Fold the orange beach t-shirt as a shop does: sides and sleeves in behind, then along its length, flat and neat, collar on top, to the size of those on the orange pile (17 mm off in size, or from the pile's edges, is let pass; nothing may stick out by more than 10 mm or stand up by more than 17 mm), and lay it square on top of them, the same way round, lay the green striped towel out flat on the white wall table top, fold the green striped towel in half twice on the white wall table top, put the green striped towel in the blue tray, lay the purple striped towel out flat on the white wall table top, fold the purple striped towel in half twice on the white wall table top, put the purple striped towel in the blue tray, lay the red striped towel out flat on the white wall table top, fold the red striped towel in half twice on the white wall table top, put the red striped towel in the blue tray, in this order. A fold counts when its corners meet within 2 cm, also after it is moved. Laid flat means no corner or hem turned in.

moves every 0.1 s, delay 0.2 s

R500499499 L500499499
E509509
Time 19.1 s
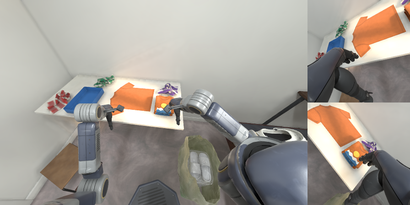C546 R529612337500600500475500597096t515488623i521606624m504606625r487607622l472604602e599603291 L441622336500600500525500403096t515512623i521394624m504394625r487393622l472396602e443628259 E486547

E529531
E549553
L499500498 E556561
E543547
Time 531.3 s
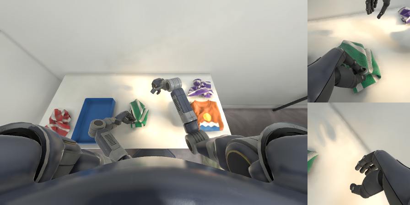C562 R504655360490599502452493587036t515521625i521572626m504572625r487573622l472575609e553627268 L467666306557582490494492401000t517462625i521449626m509447627r487453622l473451610e488617231 E500562

R481502492499484498500
R481502492499484498500
R481503492500484498500
R481503493500484498500
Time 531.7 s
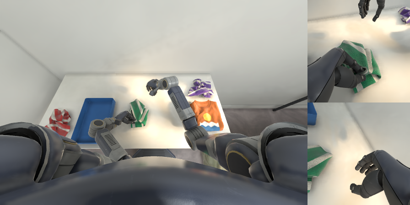C562 R496657357493600499432495573036t515521625i521572626m504572625r487573622l472575609e552626272 L467666306557582490494492401000t517462625i521449626m509447627r487453622l473451610e488617231 E500562

R481503492500484498500
R480503492500484498500
R479503491501484497500
R480503491501484497500
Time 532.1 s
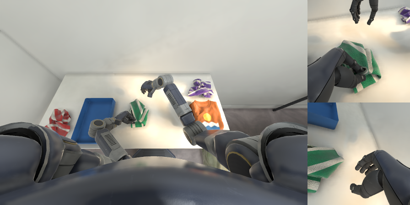C562 R488658354496600498416498554036t515521625i521572626m504572625r487573622l472575609e551624277 L467666306557582490494492401000t517462625i521449626m509447627r487453622l473451610e488617231 E500562

R480504491501484497500
R480505492501485498500
R480505491500485498500
R480506492500484498500
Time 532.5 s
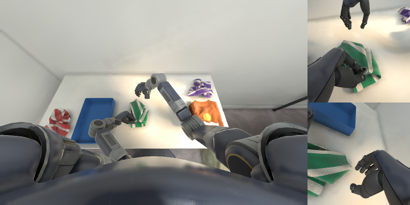C562 R479660350501600499405502532036t515521625i521572626m504572625r487573622l472575609e548621283 L467666305557582490494492401000t517462625i521449626m509447627r487453622l473451610e488617231 E500562

R480507493501484499500
R481509493500484499500
R482510493500484499500
R483511494500486500500
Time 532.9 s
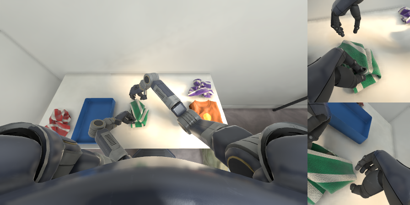C562 R470663347504600500400504509036t515521625i521572626m504572625r487573622l472575609e544617289 L467666305557582490494492401000t517462625i521449626m509447627r487453622l473451610e488617231 E500562

R485511495500487500500
R489509496501490500500
R492506497501493500500
R496503498
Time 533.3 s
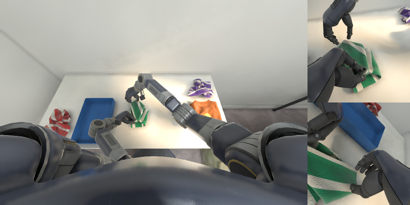C562 R463668345505600500401505487036t515521625i521572626m504572625r487573622l472575609e537611294 L467666305557582490494492401000t517462625i521449626m509447627r487453622l473451610e488617231 E500562

R499500499500499500500
hold
R501499499
hold
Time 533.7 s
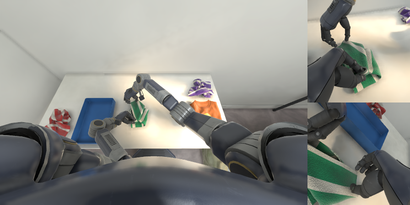C562 R461670345505600501402505482036t515521625i521572626m504572625r487573622l472575609e534609295 L467666305557582490494492401000t517462625i521449626m509447627r487453622l473451610e488617231 E500562

hold
R498502500500498500500
R495505501500496499500
R493507501500495499500
R492510501501495499500
R495513501501496499500
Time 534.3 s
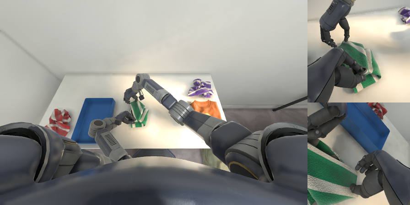C562 R460671345506600501402506479036t515521625i521572626m504572625r487573622l472575609e532607297 L467666305557582490494492401000t517462625i521449626m509447627r487453622l473451610e488617231 E500562

R498514500
R501515499500500501500
R502514499
R502511500500500501500
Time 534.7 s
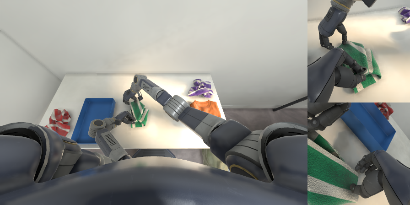C562 R458677346507600502404507474036t515521625i521572626m504572625r487573622l472575609e526601299 L467666305557582490494492401000t517462625i521449626m509447627r487453622l473451610e488617231 E500562

R501508499
hold
hold
Rt499502500
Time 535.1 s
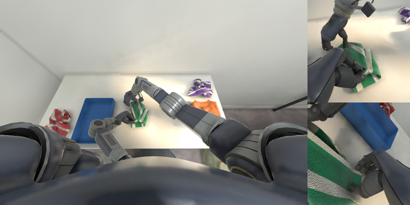C562 R457681346505600501404506474036t516520625i521572626m504571625r487573622l472575609e522597301 L467666306557582490494492401000t517462625i521449626m509447627r487453622l473451610e488617232 E500562

Rt498502500
R503504498500500501500t498506500i500495500m500497501r500495500l500495500
R505504499t499506500i500494500m500496501
R507504499t499502500i500494500r500494500l500495500
R508505499i500494499m500495500r500494500l500495500
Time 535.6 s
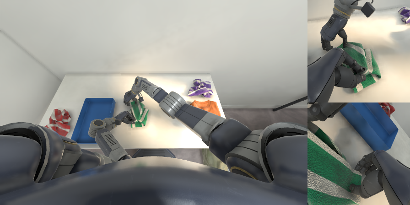C562 R457681347505600502404505474036t516520625i521571626m504571625r487571622l472573609e522597301 L467666306557582490494492401000t517462625i521449626m509447627r487453622l473451610e488617232 E500562

R509505499i500494500m500495500r500494500l500495500
R510504500i500494500m500495500r500494500l500495500
R510504500i500495500m500495500r500494500l500495500
Ri499494499m500495500r500494500l500495500
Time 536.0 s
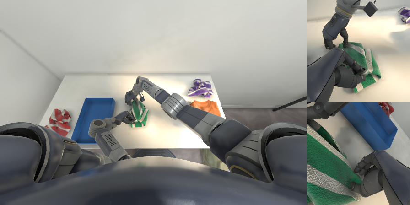C562 R459681347505600502403505474023t517526624i521563625m504564625r487563622l472566609e524600300 L467666306557582490494492401000t517462625i521449626m509447627r487453622l473451610e488617232 E500562

Ri499494499m500496500r500494500l500495500
Ri500495500m500496500r500494500l501495500
Ri500496500m500496500r500494500l501495500
Ri500495500m500496500r500494500l500495500
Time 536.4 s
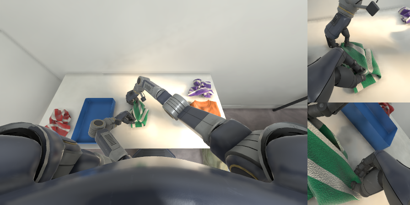C562 R461681348505600502403505474015t516527624i521556625m504558625r487556622l472560609e526601300 L467666306557582490494492401000t517462625i521449626m509447627r487453622l473451610e488617232 E500562

Ri500494499m500495500r500495499l500495500
Ri500494499m500495500l500495500
Rm500495500l500495500
Rm500494499l500497500
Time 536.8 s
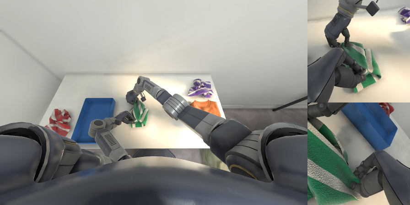C562 R461681348505600502403505474012t516525624i521551626m504554626r487548622l472553609e526601300 L467666306557582490494492401000t517462625i521449626m509447627r487453622l473451610e488617232 E500562

Rt501520496i499492497m500495497
R505503498t502534489i498485493m500492495 L501499499
R504497497t504543482i497481490m501489493 L500496500500500501500
R503489496499502501500t503538483i497481490m502488494 L499493500
